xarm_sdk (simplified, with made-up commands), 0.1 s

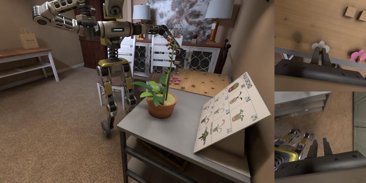R 303 -279 1165, 14 0 -99, 49 -87 7, 19. L 295 571 797, 0 0 -100, 48 -88 0, 10. Base. Camera 1186 -489 1244, -75 47 -46, 53 85 0
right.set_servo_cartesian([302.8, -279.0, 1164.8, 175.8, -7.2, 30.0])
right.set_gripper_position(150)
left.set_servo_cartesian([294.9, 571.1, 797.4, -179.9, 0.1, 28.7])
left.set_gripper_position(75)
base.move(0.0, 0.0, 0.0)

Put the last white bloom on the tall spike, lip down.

right.set_servo_cartesian([303.0, -278.6, 1164.9, 175.8, -7.2, 30.0])
left.set_servo_cartesian([294.6, 570.7, 802.2, -179.9, 0.1, 28.7])
left.set_gripper_position(0)
base.move(0.1, 0.1, 0.0)
